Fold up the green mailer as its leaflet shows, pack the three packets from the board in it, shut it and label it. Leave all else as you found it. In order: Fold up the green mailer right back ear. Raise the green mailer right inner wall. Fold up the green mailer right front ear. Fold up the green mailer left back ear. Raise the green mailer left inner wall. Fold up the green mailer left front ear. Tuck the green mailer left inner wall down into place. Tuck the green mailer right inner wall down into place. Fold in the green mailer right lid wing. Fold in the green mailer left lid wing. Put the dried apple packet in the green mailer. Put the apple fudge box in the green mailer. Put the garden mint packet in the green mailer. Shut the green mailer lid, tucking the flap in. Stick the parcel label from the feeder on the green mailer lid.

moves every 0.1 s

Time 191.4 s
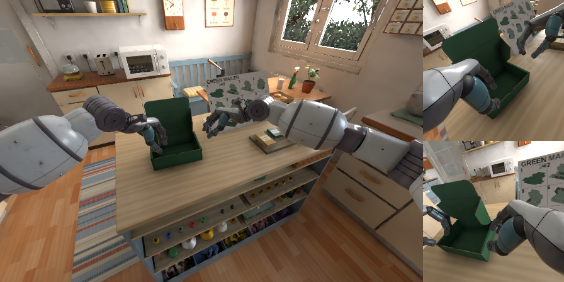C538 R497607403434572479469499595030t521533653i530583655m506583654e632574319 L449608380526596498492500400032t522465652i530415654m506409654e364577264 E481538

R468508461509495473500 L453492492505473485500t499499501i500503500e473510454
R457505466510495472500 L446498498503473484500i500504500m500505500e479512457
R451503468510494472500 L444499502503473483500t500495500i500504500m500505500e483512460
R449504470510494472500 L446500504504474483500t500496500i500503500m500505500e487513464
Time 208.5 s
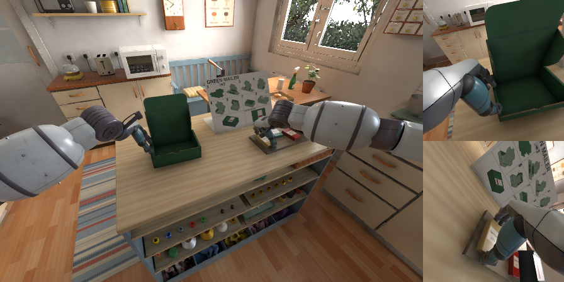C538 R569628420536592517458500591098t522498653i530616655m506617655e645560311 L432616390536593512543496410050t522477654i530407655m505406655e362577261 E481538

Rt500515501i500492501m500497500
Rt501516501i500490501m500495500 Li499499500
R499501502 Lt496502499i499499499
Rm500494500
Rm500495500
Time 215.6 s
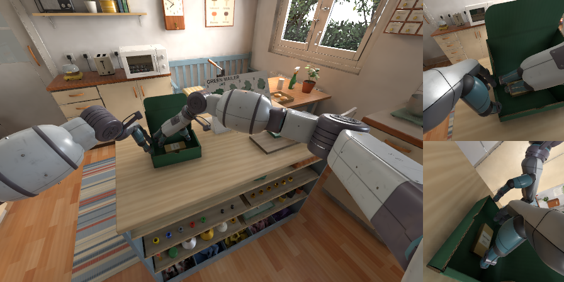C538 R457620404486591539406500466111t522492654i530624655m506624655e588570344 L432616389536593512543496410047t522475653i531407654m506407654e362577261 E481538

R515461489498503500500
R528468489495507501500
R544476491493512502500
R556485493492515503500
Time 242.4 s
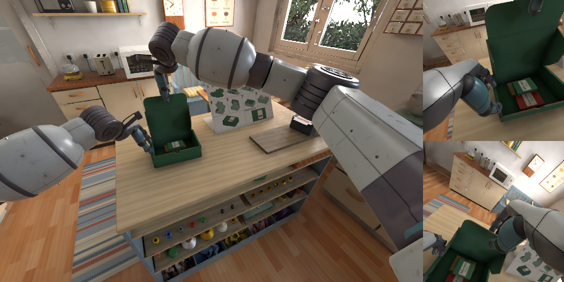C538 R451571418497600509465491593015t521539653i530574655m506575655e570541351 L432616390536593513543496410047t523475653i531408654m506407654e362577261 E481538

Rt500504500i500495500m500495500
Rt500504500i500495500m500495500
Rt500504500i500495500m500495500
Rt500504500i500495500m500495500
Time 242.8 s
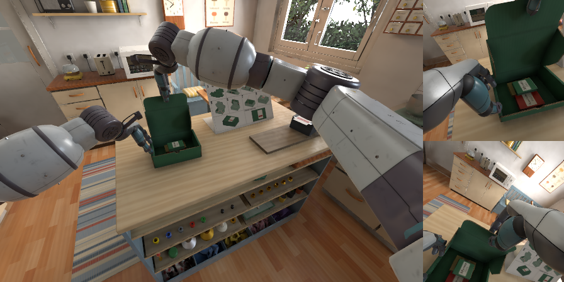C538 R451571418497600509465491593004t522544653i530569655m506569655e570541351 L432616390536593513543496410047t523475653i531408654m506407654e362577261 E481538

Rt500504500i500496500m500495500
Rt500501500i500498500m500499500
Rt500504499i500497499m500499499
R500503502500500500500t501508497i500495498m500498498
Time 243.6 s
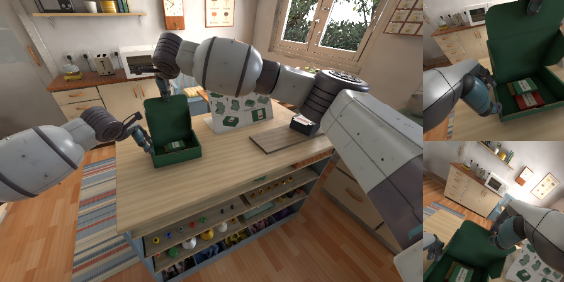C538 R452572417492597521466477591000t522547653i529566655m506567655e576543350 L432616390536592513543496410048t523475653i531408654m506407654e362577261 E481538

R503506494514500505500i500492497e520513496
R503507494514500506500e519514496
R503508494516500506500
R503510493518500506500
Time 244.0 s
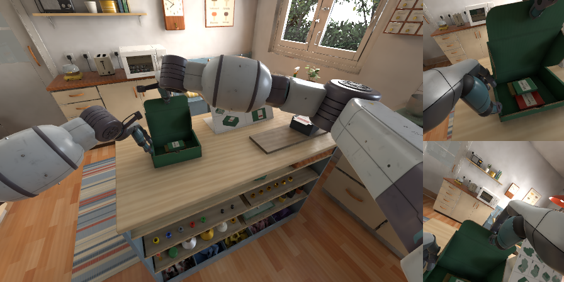C538 R453572414484590541469456584000t522547653i530566655m506566655e584548349 L432616390536592513543496410047t523475653i531408654m506407654e362577261 E481538

R503512493518500506500
R503513493518500507500
R503516494518500507500e512526493
R503518495518500507500
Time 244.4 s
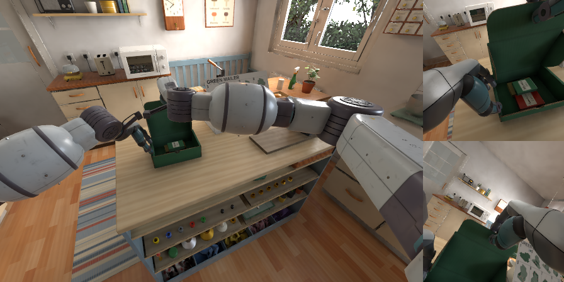C538 R454574410475572565475430567000t522548652i530567655m506568656e590558346 L432616390536593513543496410047t523475653i531407654m506407654e362577261 E481538

R502520496518500506500m500494497
R502523497518500506500
R502526499517501506500e503530492
R501528500515501505500
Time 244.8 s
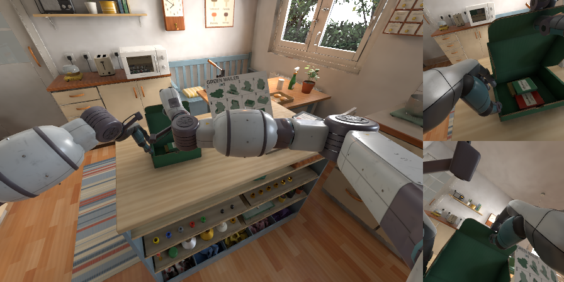C538 R455577407470551581482414548000t522551652i530569655m506569656e593569344 L432616390536593513543496410047t523474653i531407654m506407654e362577262 E481538

R500528502514501505500
R500528503513500505500
R499525506511500504500
R497521510509500503500t501509497i500491497m500495498
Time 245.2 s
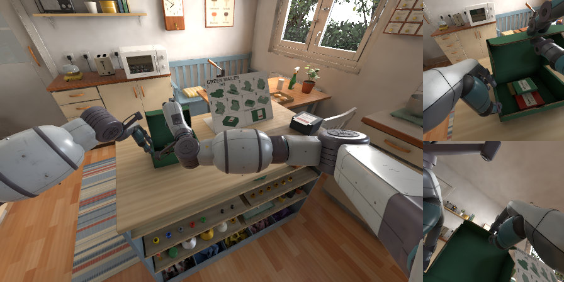C538 R456584406467536587488407533000t522548653i530567655m506568655e592579340 L432616390536593513543496410047t523475653i531407654m506407654e362577261 E481538

R495519515506500502500e491510500
R494518517e491505501
R494515517e492503502
R495514515e493503501
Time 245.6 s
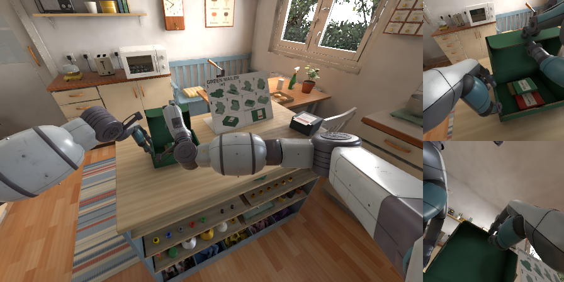C538 R454588411466529589490404527001t522547653i530568655m506569656e589582341 L432616390536593513543496410047t523475653i531407654m506407654e362577261 E481538

R497513511
hold
hold
hold
R502502499495500499500
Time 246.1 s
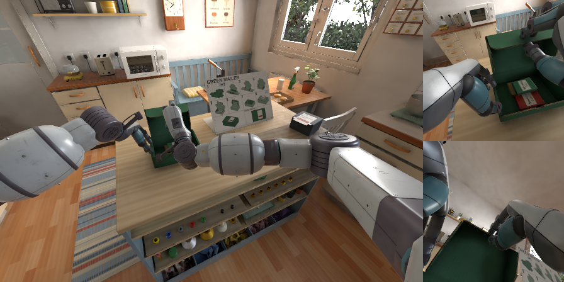C538 R453588412466528590490404526002t522546653i530568655m506569656e588582341 L432616390536593513543496410047t523475653i531407654m506407654e362577262 E481538

R505495494493500498500
R506488493489500496500
R504485496487501495500t500509497i499494498m500497499e510479504
R502488501488501496500t500503500i500499500m500499500e505479505
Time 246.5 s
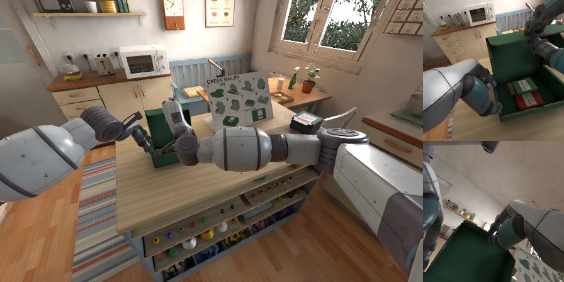C538 R455583408467540586486408537000t522547653i530567655m506568655e592577341 L432616390536592513543496410047t523475653i531407654m506407654e362577261 E481538

R501493504491500497500t500499500i500501500m500501500
R500497506493500497500t500498500i500501500m500502500
R500496506494500497500t499500500i500499500m500500499
R499496505493500498500i500499500
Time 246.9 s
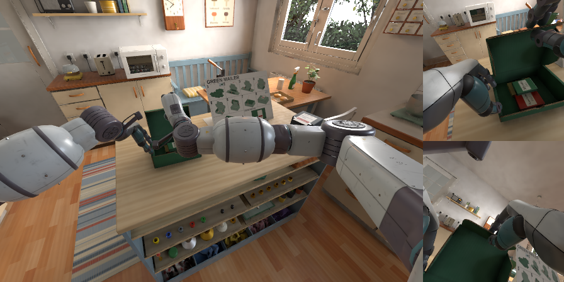C538 R455581408469548582483412545003t522546653i530569655m505570655e593572342 L432616390536593513543496410047t523475653i531408654m506407654e362577261 E481538

R499496504493500498500t500498500i500501500m500502500
R499495504493500498500t500494500i500507499m500506500
R499494504493500497500t500498500i500504499m500502500
R499493505493500497500t500497500i500505500m500503500
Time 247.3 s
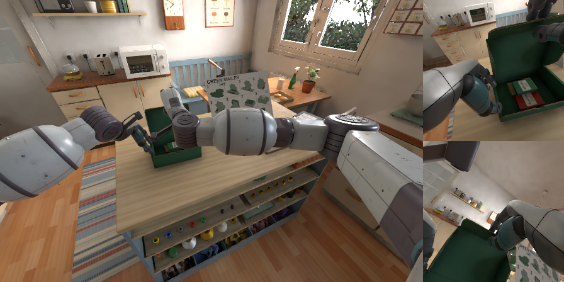C538 R455578409471557577480418554010t522542653i530573655m505573655e593568343 L432616390536593513543496410047t523475653i531408654m506407654e362577261 E481538

R499492503493500497500t500498500i500502500
R502487495492500497500t500494500i500504500m500505500e502481503
R504478489491500497500t500498500i499501500m500501500e504476503
R502473496491499497500t500496500i499503500m500503500e502473504
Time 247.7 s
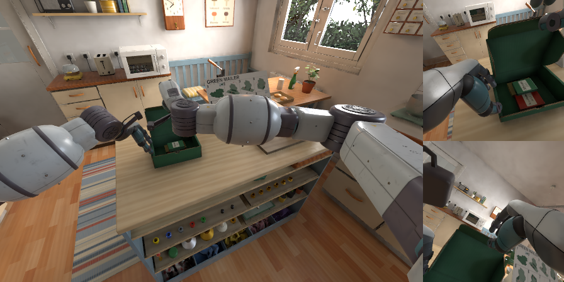C538 R456573407473565571477424560017t522539653i530576655m505576655e594561344 L432616390536593513543496410048t523476653i531408654m506407654e362577261 E481538

R497474510491498496500t500494500i500506500m500506500e497474505
R492476523491497496500t500491500i500509500m500509500e494475505
R489478529491496497500t500489500i500511500m500511500e490476505
R489486532490496497500t500489500i500511500m500511500e489478505
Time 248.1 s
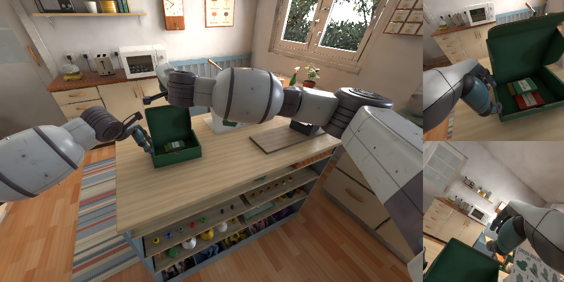C538 R454562412474575561471434569035t521530653i530585655m505585655e591551346 L432616390536593513543496410048t523475653i531408654m506407654e362577261 E481538

R489494533490497496500t500489500i500511500m500511500e485481506
R489505531489498495500t500493500
R490514527489499495500t500497500
R494514518492500497500
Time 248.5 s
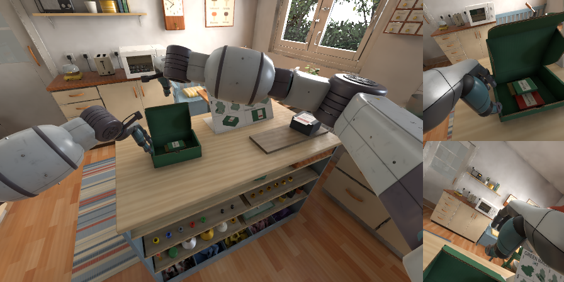C538 R450562423478585548464447577055t521520653i530596655m505596655e584545349 L432616390536593513543496410047t523475653i531408654m506407654e362577261 E481538

hold
hold
hold
hold
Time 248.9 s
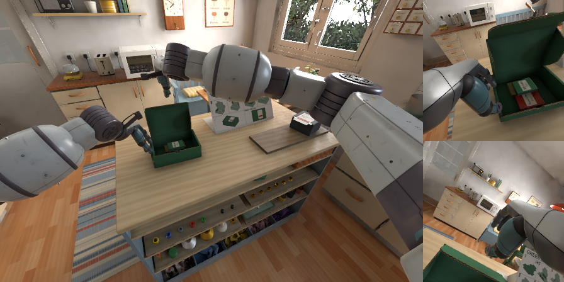C538 R450563424479586546464450579056t521520653i530596655m505596655e583544349 L432616390536593513543496410047t523475653i531408654m506407654e362577261 E481538

hold
R500507499t500502500i500499500m500499500 L500519500500500497500
R501510494t500506499i500497499m500498499 L499519499501500493500
R502512492t500502500i500498500 L498519499502499491500
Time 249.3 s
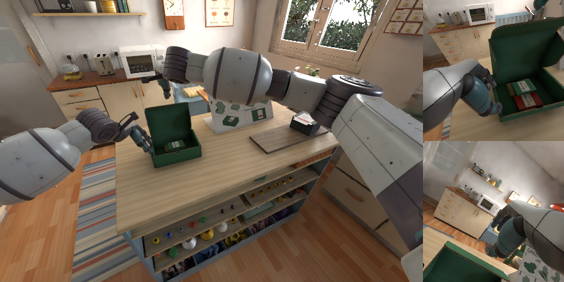C538 R450565422479586546464449579052t521522653i530595655m505595655e583546349 L432616389540590514542495409048t523475653i531408654m506407654e361578259 E481538

R503510492t500504500i500496500m500495500 L498518499502499491500
R503511492t500503500i500496500e507502498 L498518499502499492500
R503511492t500504500i500495500m500495500e506501498 L498518499502499492500
R502510492t500503500i500495500m500495500 L499517499502500491500
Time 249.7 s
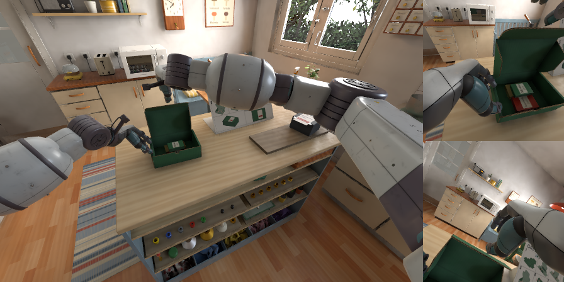C538 R452568417479586546464449578042t521527653i530589655m505589655e586547348 L431617389553583518541494409047t523475653i531408654m506407654e359582254 E481538

R502510493t500503500 L499517499502500491500
R502509493t500501500i500499500m500499500 L499516499502499491500
R503508493t500505499i500497499m500498499 L499516499502499491500e498510489
R504509492t500509499i500494499m500497499 L499516499502499491500
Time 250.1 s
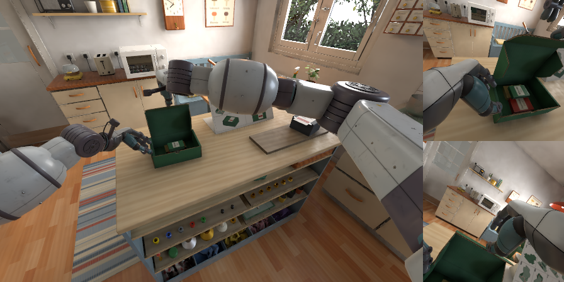C538 R453571414479586546464449578036t522529653i530586654m505586654e588549347 L431617389562575522541493409047t524475653i531408654m506407654e358585249 E481538

R504510490500500500500t500509498i500494499m500496499 L500515500502499492500
R504510488501500500500t500497501i500502501m500501501 L500514500
R504510487t499492502e509505497
R506512487501500501500t500490502e509504497 L502513500499499500500
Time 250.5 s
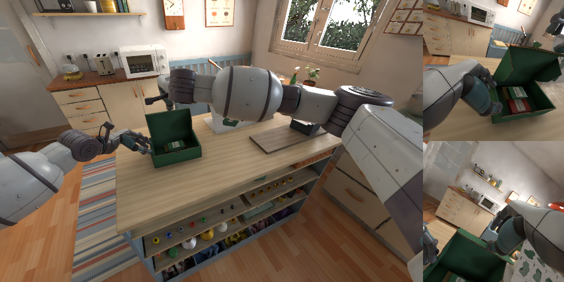C538 R455574408478585547465448578034t521531653i530585655m505586655e591551346 L431617389568569524540492409047t524475653i531408654m506407654e357587246 E481538

R507515485502500501500
R506518484502500501500t500495501
R505517484502500501500
R505519487t499497500
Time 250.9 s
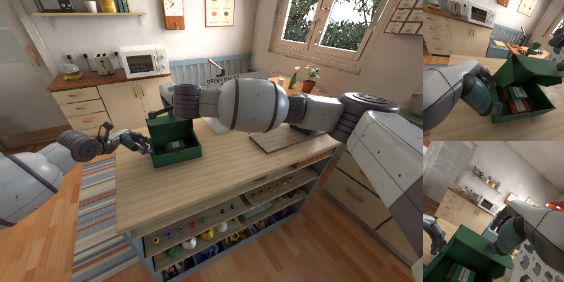C538 R458579401477583550466445576038t521528654i530586655m505586655e596555344 L431617389568569524540492409047t524475653i531408654m506407654e357587246 E481538

R505521488502500500500t499498500
R504523490502500501500t499499500e506510496
R504523490502500501500e506511496
R503522493502500501500e505512496
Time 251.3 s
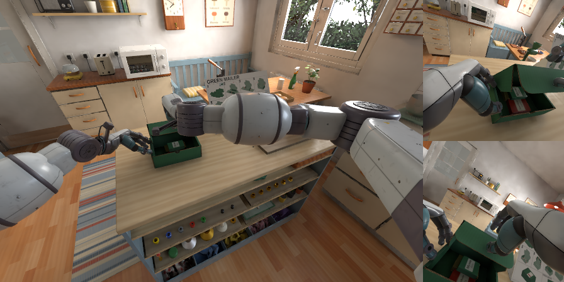C538 R460586396476582552466442575037t521529654i530586655m505586655e598559343 L431617389568569524540492409047t524475653i531408654m506407654e357587246 E481538

R502522495502500501500t500499500
R502521497502500501500
R502522497502500500500
R502525497502500500500
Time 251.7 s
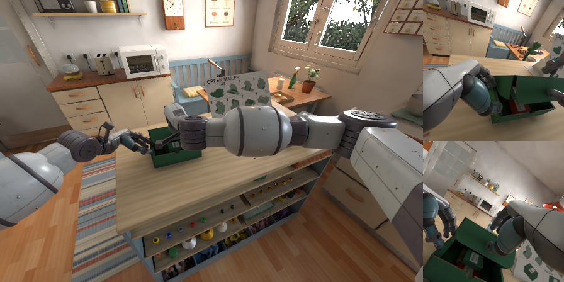C538 R461594393475580555467440572036t521529653i530586655m505586655e600565341 L431617389568569524540492409047t524475653i531407654m506407654e357587246 E481538

R501528498502500501500t500499500e502514496
R501528499
R501523501
R500516502t501501500
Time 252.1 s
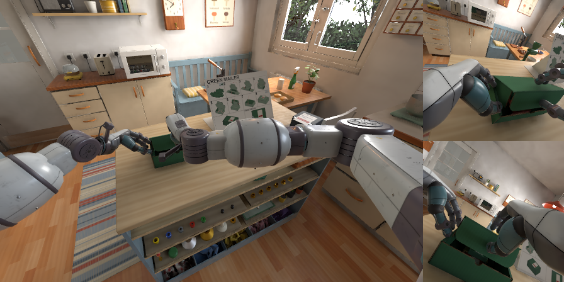C538 R461602392474579556468438572038t521528653i530586655m505586655e601570340 L431617389568569524540492409047t524475653i531407654m506407654e357587246 E481538

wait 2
Rt501502500
hold
Rt501503500
hold
R499505506499500499500
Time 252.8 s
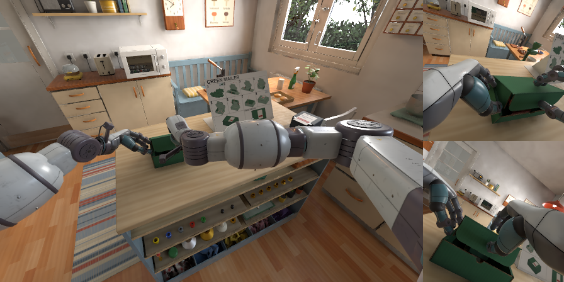C538 R461604391474579556467438572036t521529653i530586655m505586655e601571340 L431617389568569524540492409047t524475653i531407654m506407654e357587246 E481538

R498507508
R498509508497500499500
R498511506496500498500
R499511505496500498500
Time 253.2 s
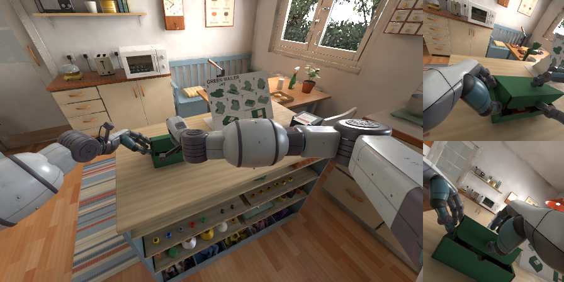C538 R461607392476582552466442574036t521530653i530586655m505586655e600571340 L431617389568569524540493409047t524475653i531407654m506407654e357587246 E481538

R499512504496500498500t501502500
R499513504495500498500e498497502
R499512503495500498500e498496502
R499508503
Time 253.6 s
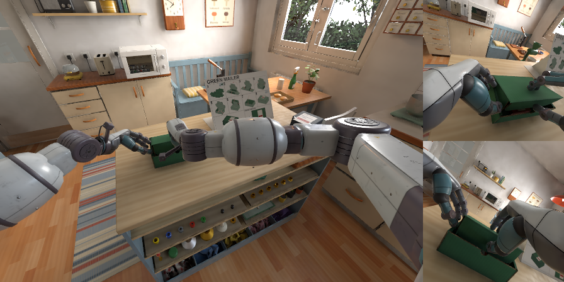C538 R461611392478585547464448578036t521529653i530586655m505586655e599570340 L431617389568569524540493409047t524475653i531407654m506407654e357587246 E481538

hold
hold
R499503504
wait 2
R500504503498500499500t501503500
R500505502495500498500
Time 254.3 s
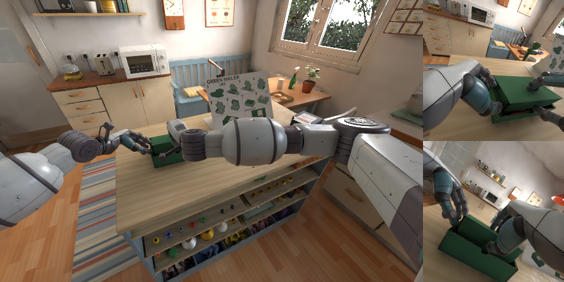C538 R461611392479586546464449578036t521530653i530586655m505586655e599570341 L431617389568569524540493409047t524475653i531407654m506407654e357587246 E481538

R501505502492500496500t501501500i500501500m500501500
R501505501490500495500i500501500m500501500
R501505501489500495500
R500506500489500495500t500501499i500502499m500501499e495487505
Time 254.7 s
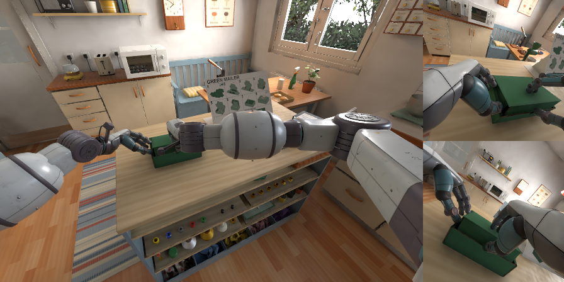C538 R462612390484592536461461583039t522529654i530588655m506589655e598566342 L431617389568569524540493409047t524475653i531408654m506407654e357587246 E481538

R501506500489500496500
R500505500490500496500t499497500 L502512501
R500507500491500496500
R500506500492500496500i500500501m501498500
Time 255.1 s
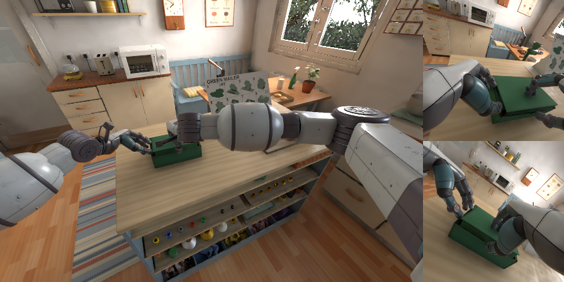C538 R463614389488596524459473587042t522528653i530589654m505591654e596563343 L431617389568569524540493409047t524475653i531408654m506407654e357587246 E481538

R500506500493500497500
R500507500495500498500m501497500
R500508501496500499500
R500508501497500499500m500498500
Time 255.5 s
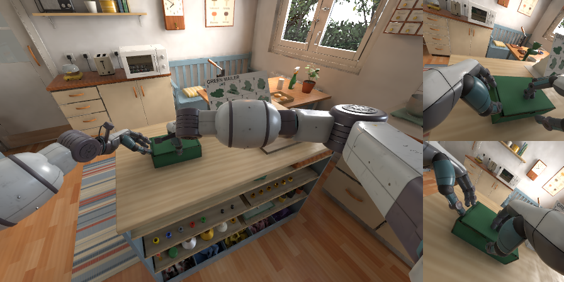C538 R463616388492598517459481589042t522527653i530590655m507590654e594562344 L431617389568569524540493409047t524475653i531408654m506407654e357587246 E481538

R500506502498500499500
R500507501i500499499m499499500
R500507501
R500508502
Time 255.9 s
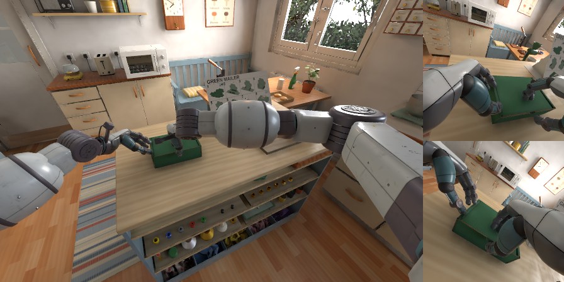C538 R463618388493599515458483589041t522527653i530589654m506589654e594563344 L431617389568569524540493409047t524475653i531408654m506407654e357587246 E481538

R500508502i500499500
R500508502m500500501
hold
Rm500501501
hold
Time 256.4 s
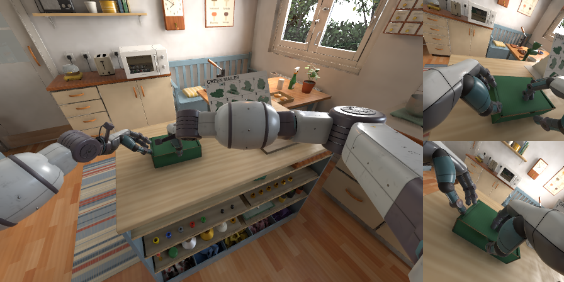C538 R463618388492598516458482589041t522527653i530589654m506588654e594563344 L431617389568569524540493409047t524475653i531407654m506407654e357587246 E481538

R502497500e501492501
R506479498i500501501e505484501
R517467500501503499500t500504500i500497500m500496500e513480498
R533467504504508498500t500505500i500495500m500495500e522483494
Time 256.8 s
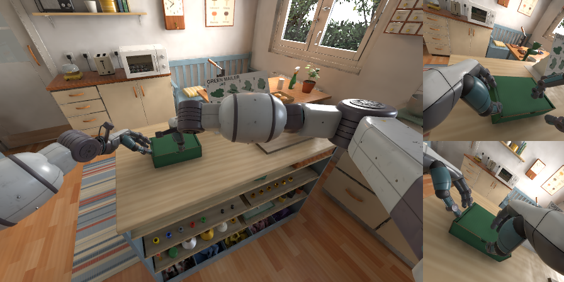C538 R468609388494598517461482590038t522529653i530588655m506587655e597559343 L431617389568569524540492409048t524476653i531408654m506407654e358587246 E481538

R548479510507513498500t500505500i500494500m500495500e529489490
R557491515509516497500t500504500i500495500m500495500e532496487
R561497518511518497500i500499500m500499500e533500485
R562498518511518497500t500506499i500497499m500498499e529498485
